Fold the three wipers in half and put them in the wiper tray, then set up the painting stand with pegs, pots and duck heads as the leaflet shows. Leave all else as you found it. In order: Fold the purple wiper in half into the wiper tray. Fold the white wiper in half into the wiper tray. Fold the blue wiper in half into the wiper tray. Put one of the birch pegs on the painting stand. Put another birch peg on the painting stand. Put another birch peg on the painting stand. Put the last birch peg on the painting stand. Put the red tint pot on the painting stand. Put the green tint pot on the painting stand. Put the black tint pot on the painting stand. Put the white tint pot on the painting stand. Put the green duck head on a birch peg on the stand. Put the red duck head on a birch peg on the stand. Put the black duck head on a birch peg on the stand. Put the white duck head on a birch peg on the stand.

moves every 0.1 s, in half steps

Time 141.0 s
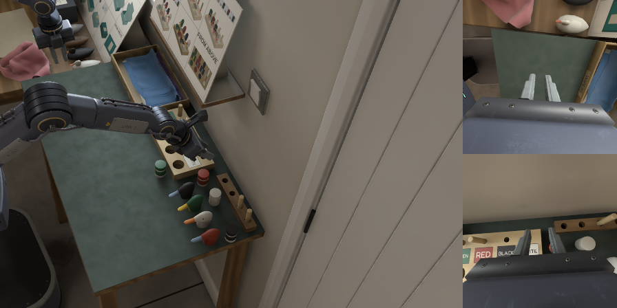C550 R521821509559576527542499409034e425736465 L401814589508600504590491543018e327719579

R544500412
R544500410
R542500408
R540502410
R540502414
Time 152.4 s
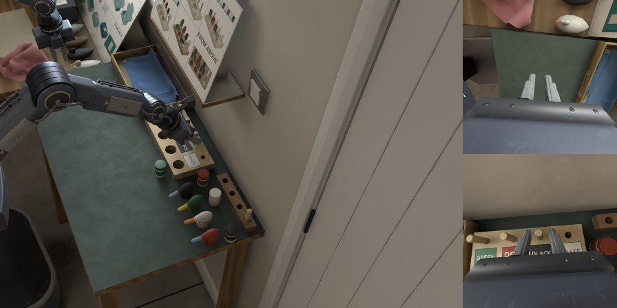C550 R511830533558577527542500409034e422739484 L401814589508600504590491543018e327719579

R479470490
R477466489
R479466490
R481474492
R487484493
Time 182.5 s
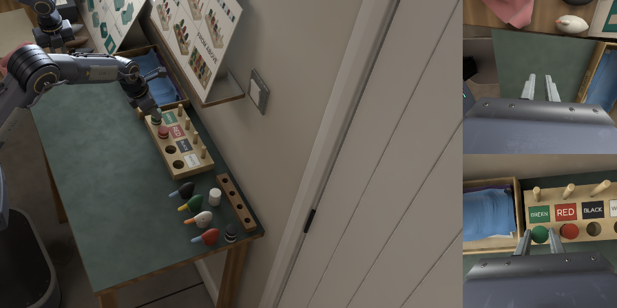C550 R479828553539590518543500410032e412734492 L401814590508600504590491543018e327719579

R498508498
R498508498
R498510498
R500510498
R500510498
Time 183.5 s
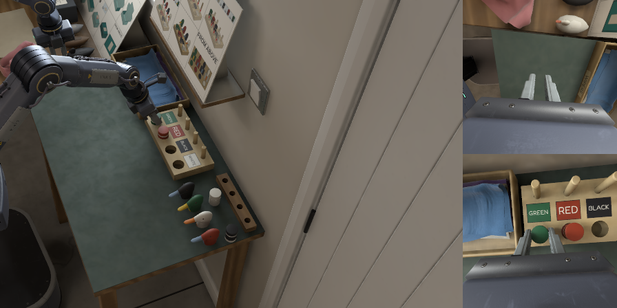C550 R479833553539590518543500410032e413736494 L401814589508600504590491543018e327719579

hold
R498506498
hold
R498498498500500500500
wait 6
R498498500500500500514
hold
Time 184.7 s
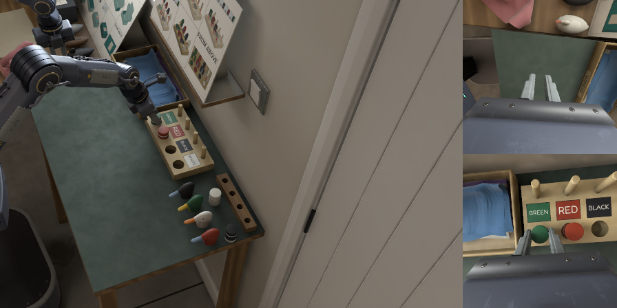C550 R479833553539590518543500410032e413736494 L401814590508600504590491543018e327719579

hold
R500496498
hold
hold
hold
R496494498
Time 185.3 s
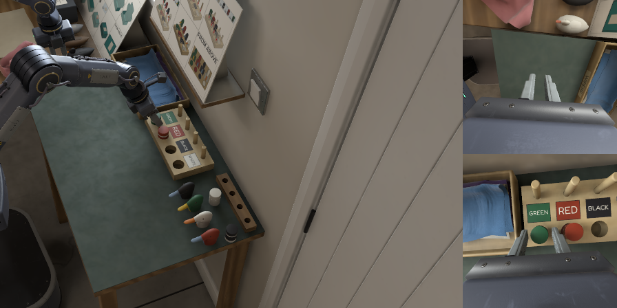C550 R479833553539590518543500410046e413736493 L401814590508600504590491543018e327719579

R494488497
R490478495
R489472493
R487470493
R487470493
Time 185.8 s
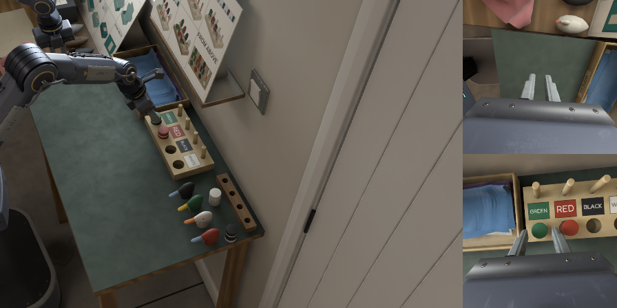C550 R477828552539590518543500410046e411733491 L401814589508600504590491543018e327719579

R490476495
R494482495
R496492498
hold
hold
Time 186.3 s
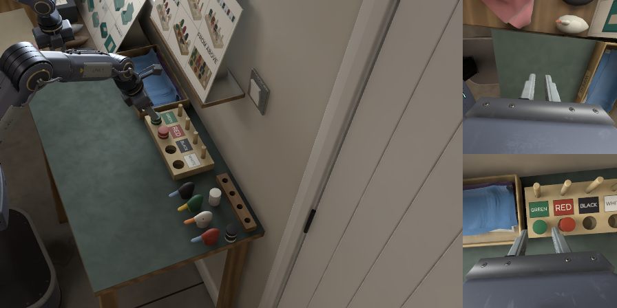C550 R476824551539590518543500410046e409731489 L401814590508600504590491543018e327719579

hold
R503498488
R511498477
R523496458
R533496439
R545496420
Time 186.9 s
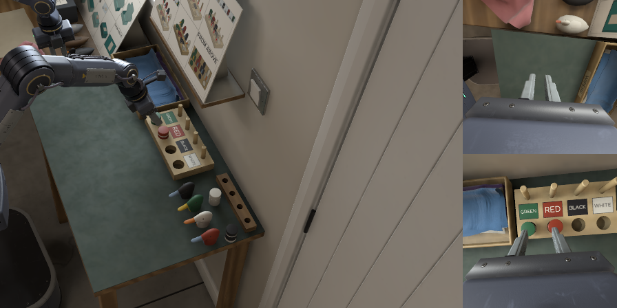C550 R480824543539590518543500410046e411730484 L401814590508600504590491543018e327719579

R550496413500502502500
R552496407
R552494409
R550494409
R550494409
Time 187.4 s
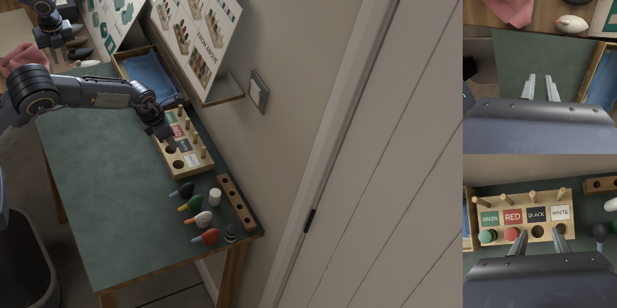C550 R494823520538591518542500409046e417730470 L401814589508600504590491543018e327719579

R552496407
R552496411
R550496409
R548498411
R550498413
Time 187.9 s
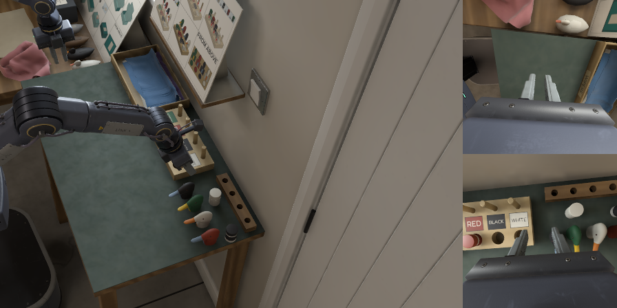C550 R507822497538591518542500409046e422733456 L401814589508600504590491543018e327719579

R547502417
R545504420
R545504418
R545502420
R547504419
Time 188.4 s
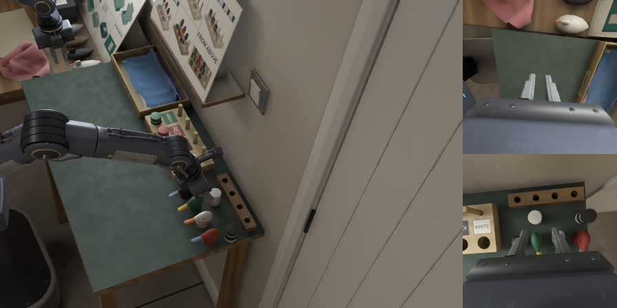C550 R520823475538591518542500409046e428739447 L401814589508600504590491543018e327719579

R545504420
R545504422
R542506428
R539512438
R533518455
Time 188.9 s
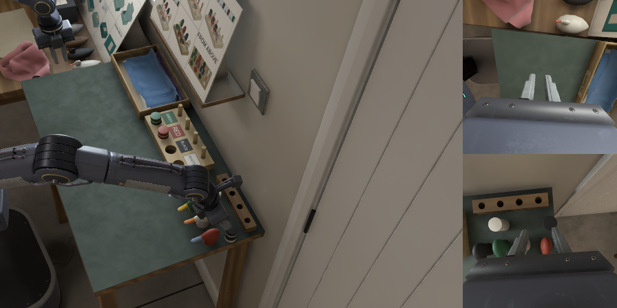C550 R532826456538591518542501409046e434750440 L401814589508600504590491543018e327719579

R525524477
R519528494
R514528502
R510524505
R508518505
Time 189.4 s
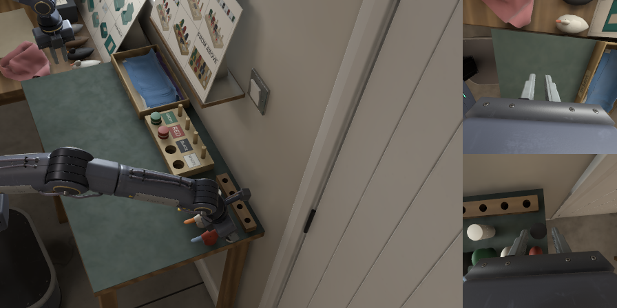C550 R537833453538591518542501409046e439759440 L401814589508600504590491543018e327719579

R504512502
R502508502
hold
R498498502
hold
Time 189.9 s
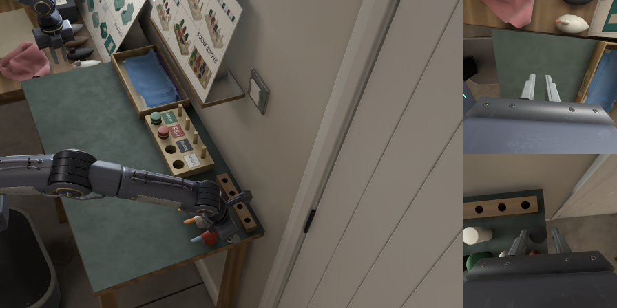C550 R538835453538591518542500409046e440761440 L401814589508600504590491543018e327719579

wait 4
R496496502
hold
hold
hold
R498498500500500500496
hold
hold
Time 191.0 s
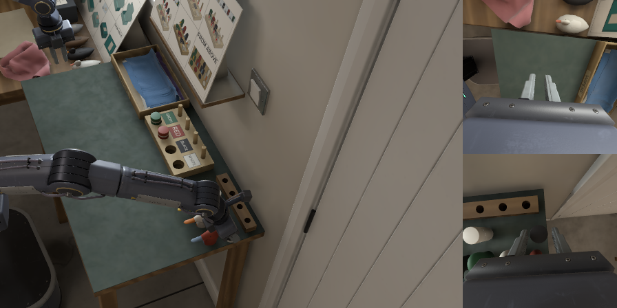C550 R538835454538591518542500409046e440761440 L401814589508600504590491543018e327719579

hold
R498498500498500500496
R498498500498500500496
R498496502500500500496
R498496500500500500496
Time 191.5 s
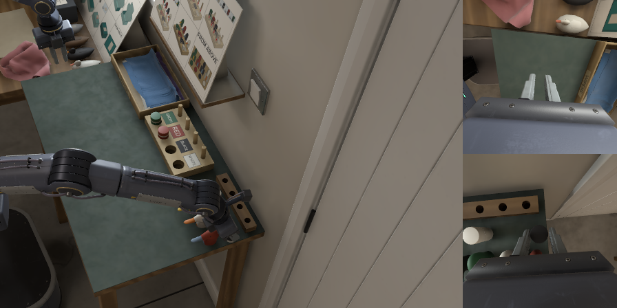C550 R538835454538591518542500409034e440761441 L401814589508600504590491543018e327719579

R498498500500500500496
R498498500500500500496
hold
R496498502500500500496
hold
hold
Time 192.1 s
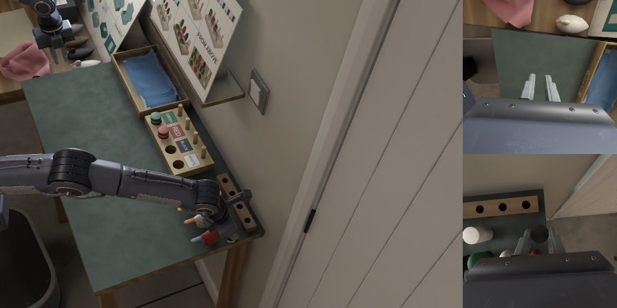C550 R538835454538591517542500409032e440761441 L401814589508600504590491543018e327719579

hold
R498498500
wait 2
R498494500
R498486500
R498472500500500498500
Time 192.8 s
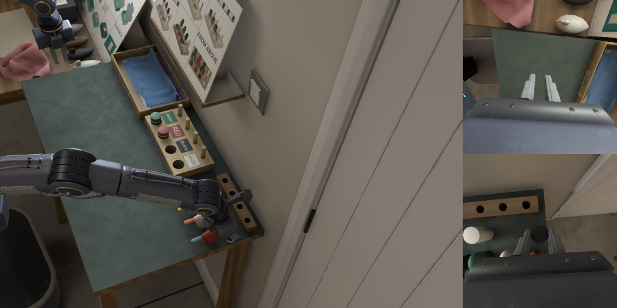C550 R538834454538591517542500409032e440761441 L401814589508600504590491543018e327719579

R498462502
R496452502
R496448504
R491450509
R484458520
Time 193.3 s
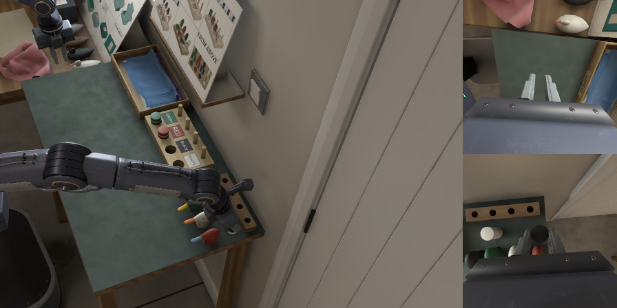C550 R538823454538591518542500409032e438756441 L401814589508600504590491543018e327719579

R469472541
R457484560500498500500
R448490573
R445494577
R443496580
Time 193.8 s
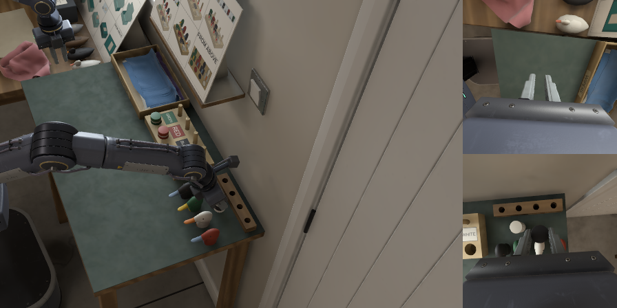C550 R527819469538591518543500410032e431743446 L401814589508600504590491543018e327719579

R443496580
R445494579
R443496580
R445496577
R445496579
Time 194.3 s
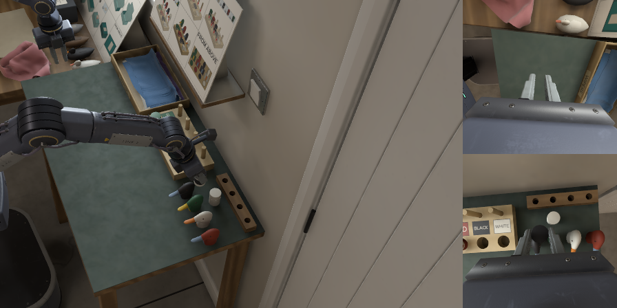C550 R513819490538591518543500410032e424734453 L401814589508600504590491543018e327719579

R447498581
R449500579
R449500579
R447500581
R451500577
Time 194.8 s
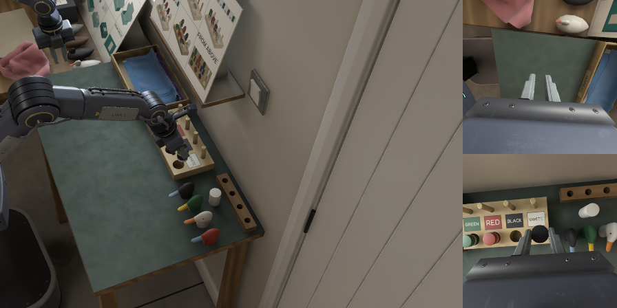C550 R500819511538591518543500409032e418730464 L401814589508600504590491543018e327719579

R454502573
R464508556
R474512539
R486518519
R493522505502500498500
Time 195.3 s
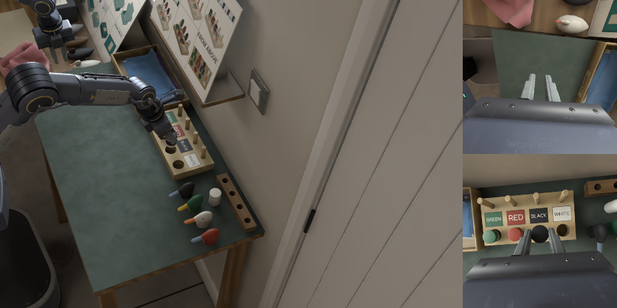C550 R492822525538591518543500410032e416729472 L401814589508600504590491543018e327719579

R498520500
R500516498
R498512500
R498508500
hold
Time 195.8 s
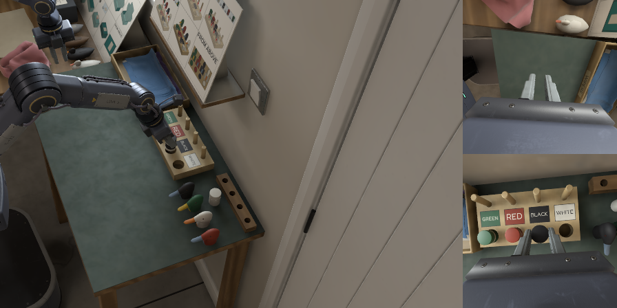C550 R492826525539590518543500409032e417731473 L401814589508600504590491543018e327719579

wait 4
R500498498
hold
hold
hold
R498500498
R496502498
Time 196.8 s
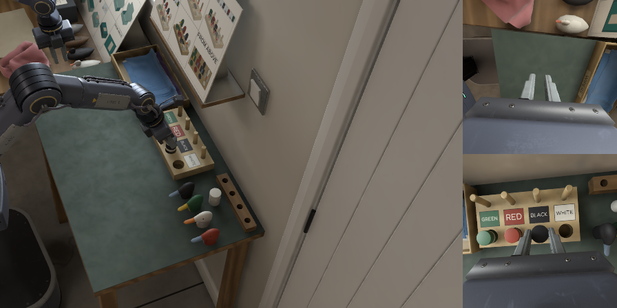C550 R492827525539590518543500410032e417731473 L401814589508600504590491543018e327719579

R496504498
R498504500
R498506500
R498506498
R498508498
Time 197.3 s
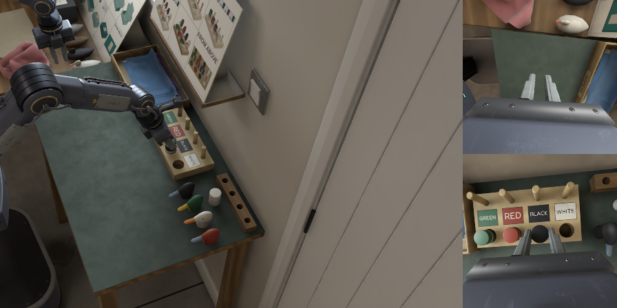C550 R492829525539590518543500410032e418731474 L401814589508600504590491543018e327719579

R498508500
R498510500
R498510498
R498512498
R498510498
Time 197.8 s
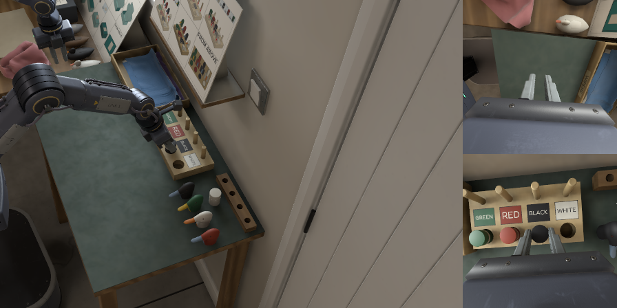C550 R492832524539590518543500410032e419732475 L401814589508600504590491543018e327719579

R498510500
R498508500
R498506498
R498506498
hold
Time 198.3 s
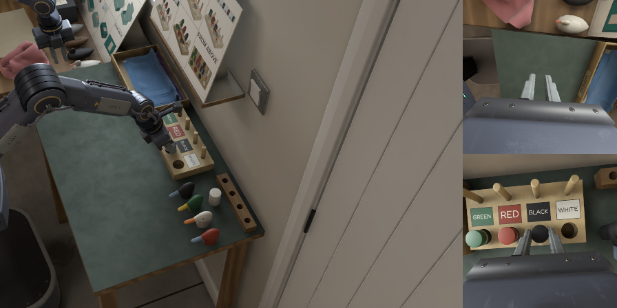C550 R492833525539590519543500410032e419733475 L401814589508600504590491543018e327719579

R500498500500500500500
R498498498
hold
R498498498
hold
